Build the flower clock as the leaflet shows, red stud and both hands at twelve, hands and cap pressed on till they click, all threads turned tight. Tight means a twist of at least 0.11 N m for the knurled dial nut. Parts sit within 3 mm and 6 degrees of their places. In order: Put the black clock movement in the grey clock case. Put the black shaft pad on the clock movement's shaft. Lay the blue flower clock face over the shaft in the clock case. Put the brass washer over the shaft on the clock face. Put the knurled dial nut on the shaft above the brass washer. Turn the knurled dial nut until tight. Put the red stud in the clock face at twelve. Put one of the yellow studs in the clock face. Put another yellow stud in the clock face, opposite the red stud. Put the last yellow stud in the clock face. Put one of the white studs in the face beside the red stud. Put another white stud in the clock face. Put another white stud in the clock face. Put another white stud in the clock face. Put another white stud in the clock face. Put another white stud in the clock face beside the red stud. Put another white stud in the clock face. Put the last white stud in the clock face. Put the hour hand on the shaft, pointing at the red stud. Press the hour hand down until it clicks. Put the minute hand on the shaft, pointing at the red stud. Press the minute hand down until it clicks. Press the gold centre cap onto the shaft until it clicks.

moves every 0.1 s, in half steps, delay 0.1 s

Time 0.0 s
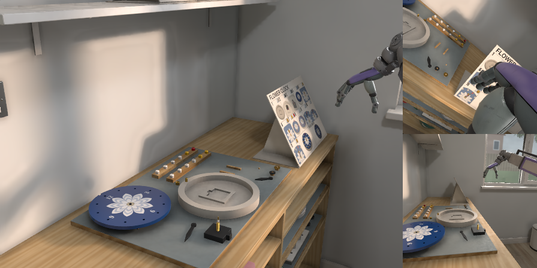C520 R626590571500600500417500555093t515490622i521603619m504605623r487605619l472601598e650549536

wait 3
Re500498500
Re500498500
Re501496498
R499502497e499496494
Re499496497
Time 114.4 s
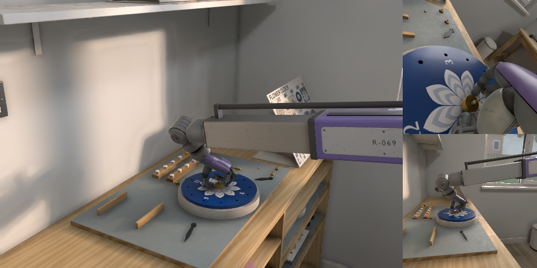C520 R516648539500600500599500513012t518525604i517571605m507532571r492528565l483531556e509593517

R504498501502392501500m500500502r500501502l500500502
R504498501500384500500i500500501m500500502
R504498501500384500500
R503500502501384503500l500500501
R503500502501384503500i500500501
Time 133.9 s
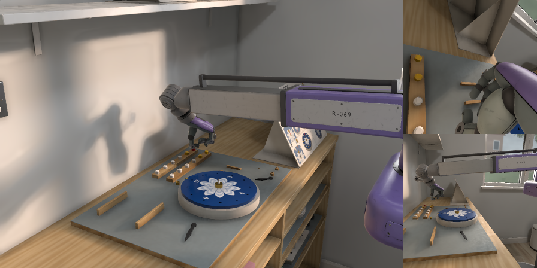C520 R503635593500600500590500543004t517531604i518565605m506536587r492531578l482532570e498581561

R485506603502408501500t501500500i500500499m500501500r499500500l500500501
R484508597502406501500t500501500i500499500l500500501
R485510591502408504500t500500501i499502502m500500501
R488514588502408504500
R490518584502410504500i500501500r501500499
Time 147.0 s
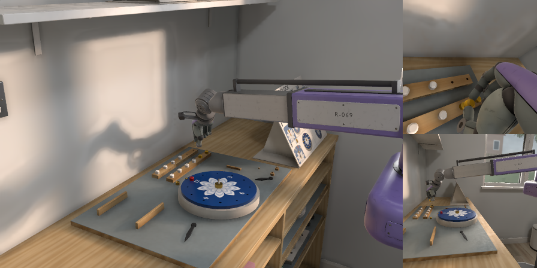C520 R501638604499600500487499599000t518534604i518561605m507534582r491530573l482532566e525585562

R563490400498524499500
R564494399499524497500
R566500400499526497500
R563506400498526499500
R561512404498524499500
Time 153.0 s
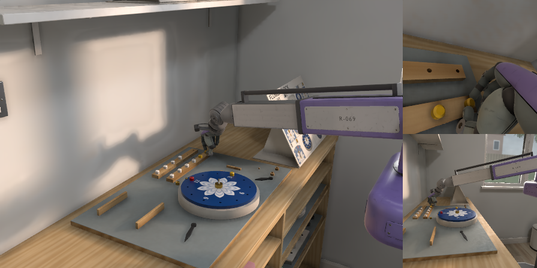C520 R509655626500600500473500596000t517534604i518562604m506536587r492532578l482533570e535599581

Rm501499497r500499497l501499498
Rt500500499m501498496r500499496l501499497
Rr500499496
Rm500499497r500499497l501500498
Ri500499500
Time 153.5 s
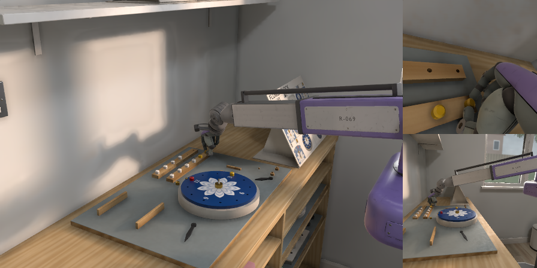C520 R509655626500600500473500596000t517534604i518561604m507535583r492531575l482532567e535600581

Rr500499498
R500500500t500501500
R500496500
R501494498
R501488498
R501482498
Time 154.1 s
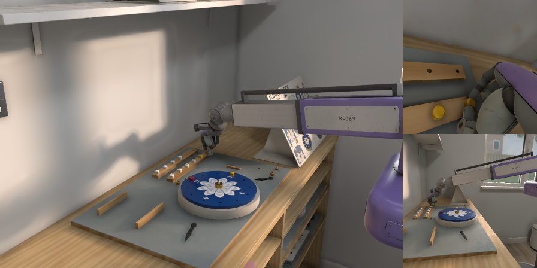C520 R509655626500600500473500596000t517534604i518561604m507535582r492530574l482532566e535599581

R501478498
R501476498
R504466493500504500500
R507456483500508500500
R515452455500516500500
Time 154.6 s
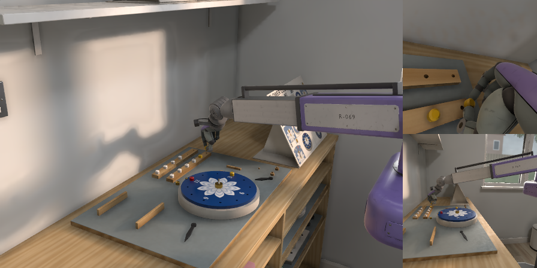C520 R509650625500600500474500596000t517534604i518561604m507535582r492530574l482532566e535594580

R524456424500526500500
R528464406500534500500
R531474398500540500500
R533482395498540499500
R533486395498540499500
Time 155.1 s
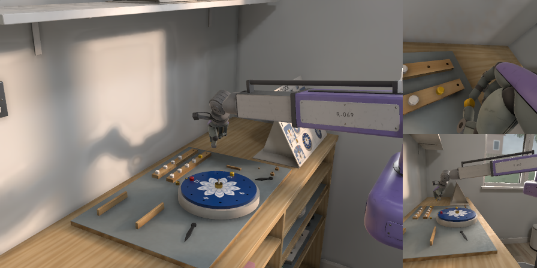C520 R514640607500600501498499600000t517534604i518561604m507535582r492530574l482532566e536586561

R533488392498540499500
R532490394498542499500
R533494392498542499500
R533496392498540499500
R533498392498540499500
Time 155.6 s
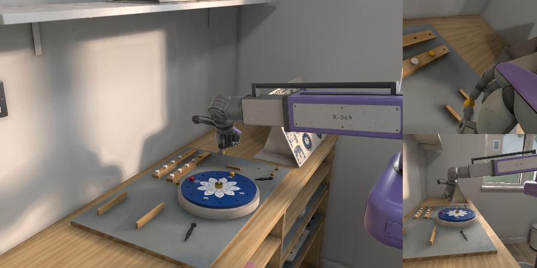C520 R522637579499600501534500594000t517534604i518561604m507535582r492530574l482532566e536583536

R532500394498542499500
R532502394497542498500
R533504392497540498500
R533506392498540499500
R533510395498540499500
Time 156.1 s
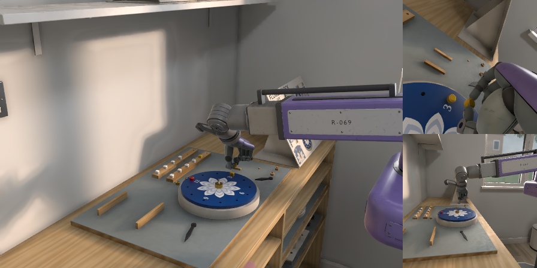C520 R530637552499600501565500576000t517534604i518561604m507535582r492530574l482532566e537583515

R530516404497538498500
R526520417497534498500
R518524440496524499500
R511526464497514501500
R504518486
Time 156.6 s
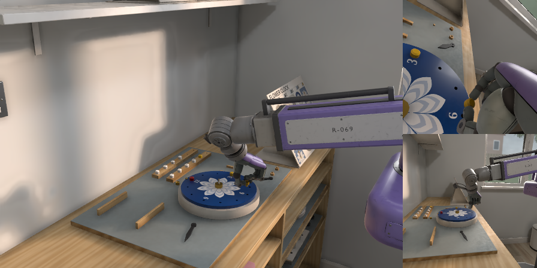C520 R537641529500600501585500553000t517534604i518561604m507535582r492530574l482532566e538586500

R502506497
hold
hold
R500504500
R500510500
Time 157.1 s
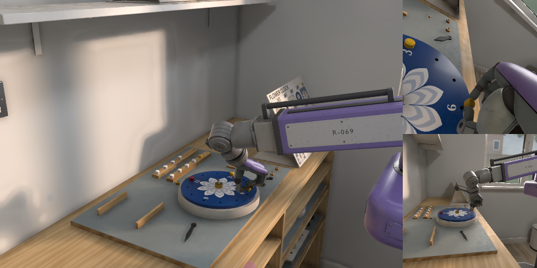C520 R538644527500600500586500551000t517534604i518561604m507535582r492530574l482532566e538588500

R500512500
R502510501
R502506501
R502504501
R500504500
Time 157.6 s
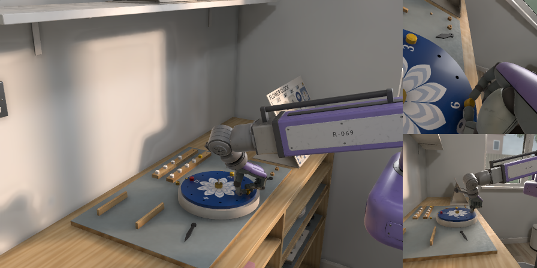C520 R537647527500600500586500551000t517534604i518561604m507535582r492530574l482532566e538590500

hold
R502500501
hold
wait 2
R502500501
R502502501t499500500i500501500r500500501
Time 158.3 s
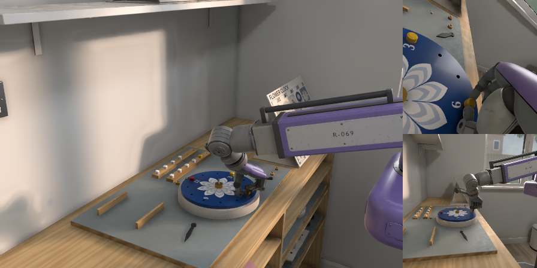C520 R537647527500600500586500551000t517534604i518561604m507535582r492530574l482532566e538590500

R502500501t500499500r500500501
R500496500r500500499
R500490500t501498500i500501500r500500499
R503486499t500498500
R503480499m500500501
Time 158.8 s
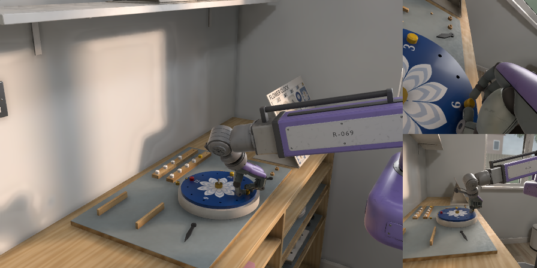C520 R537646527500600500586500551001t517533604i518563604m507535582r492530574l483532566e538590500

R501476503t500499500i500501500m500501503r500501502l500500502
R497468512500496500500r499501503
R492462526500492500500m500501503l500501502
R481466554500482500500m500501503l500501502
R468474584500472500500r500500501l500501502
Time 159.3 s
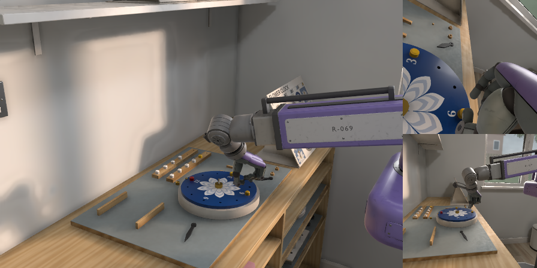C520 R536639530500600500584500555003t517531604i518564604m507536585r491531577l482532568e538584501

R460482608500464500500
R455488619502460501500l500500502
R453492622502458501500
R452496624502456501500
R453500622502458501500
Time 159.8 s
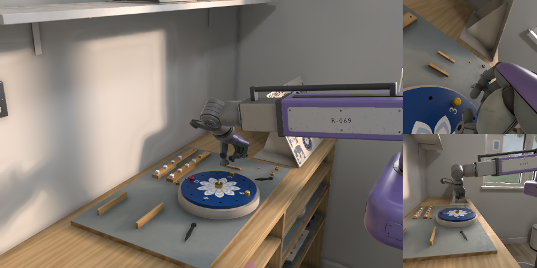C520 R525635559500600499561501579004t517531604i518564604m507536587r491531578l482532570e532581520

R455504623503458502500
R455508623503458502500
R454510621503458502500
R454514621502458501500
R454522621502458501500
